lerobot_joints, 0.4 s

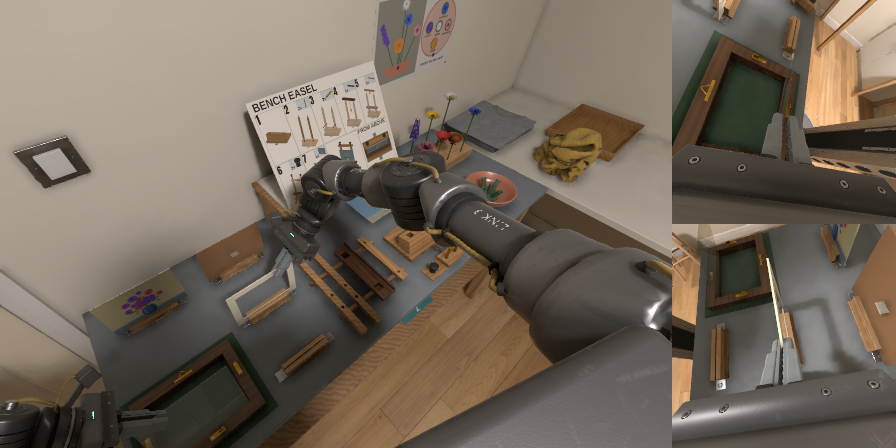R joints 72 10 -106 39 -51 44 -159, 598 -68 124, -21 65 -73, 95 30 0, 2. L joints 66 58 -114 110 -20 11 -114, 367 218 119, -4 -73 -69, -90 -28 34, 7. Torso joints 870. Base. Camera 124 -30 783, 63 -26 -73, -38 -93 0
{"right_j1.pos": 72.2, "right_j2.pos": 9.6, "right_j3.pos": -105.5, "right_j4.pos": 39.2, "right_j5.pos": -50.7, "right_j6.pos": 43.6, "right_j7.pos": -158.9, "right_grip.pos": 2, "left_j1.pos": 65.7, "left_j2.pos": 58.4, "left_j3.pos": -114.1, "left_j4.pos": 109.7, "left_j5.pos": -20.5, "left_j6.pos": 10.9, "left_j7.pos": -114.4, "left_grip.pos": 6, "t1.pos": 870.1, "forward.pos": 0.0, "left.pos": 0.0, "turn_left.pos": 0.0}

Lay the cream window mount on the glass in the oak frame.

{"right_j1.pos": 72.2, "right_j2.pos": 9.6, "right_j3.pos": -105.6, "right_j4.pos": 39.2, "right_j5.pos": -50.7, "right_j6.pos": 43.7, "right_j7.pos": -158.9, "right_grip.pos": 0, "left_j1.pos": 65.7, "left_j2.pos": 58.2, "left_j3.pos": -114.0, "left_j4.pos": 109.0, "left_j5.pos": -20.5, "left_j6.pos": 11.6, "left_j7.pos": -114.4, "left_grip.pos": 24, "t1.pos": 870.0, "forward.pos": 0.0, "left.pos": 0.0, "turn_left.pos": 0.0}
